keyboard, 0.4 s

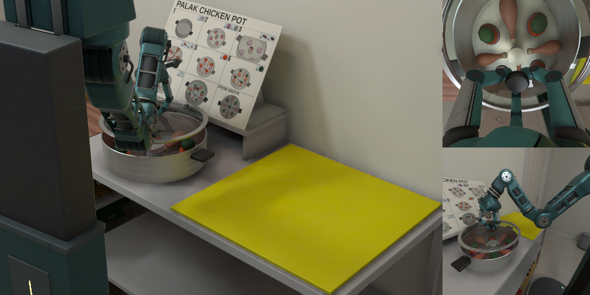R -188 821 1833, 0 100 0, 24 0 -97, 17, tips 0 -17 149, 14 8 149, -14 8 149. Base. Camera 978, 0 46 89, 100 -1 0

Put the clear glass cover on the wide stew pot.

> a1 f30 w2 x15 index 0 0 1
